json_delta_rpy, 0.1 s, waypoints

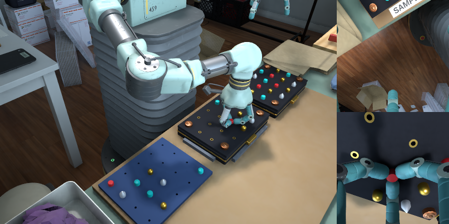R 488 -65 65, 0 0 -100, -1 100 0, 11, tips 0 -14 132, 12 6 132, -12 6 132. L 343 296 304, 0 0 -100, 0 -100 0, 142, tips 0 82 147, 71 -41 147, -71 -41 147. Base. Camera 796 -679 661, -53 55 -64, 72 70 1

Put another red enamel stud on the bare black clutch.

{"right": {"position": {"x": -0.2, "y": -0.2, "z": -1.8}, "rotation": {"roll": 0.1, "pitch": 0.2, "yaw": -0.6}, "grip": 0.00, "thumb": {"thumb_x": 0.0, "thumb_y": 3.6, "thumb_z": -2.0}, "index": {"index_x": -5.5, "index_y": -2.6, "index_z": -3.3}, "middle": {"middle_x": 6.1, "middle_y": -3.3, "middle_z": -3.8}}, "left": {"position": {"x": 0.1, "y": 0.1, "z": -0.1}, "rotation": {"roll": 0.1, "pitch": -0.1, "yaw": 0.0}}, "base": {"forward": 0.4, "left": 0.4, "turn_left": 0.1}}
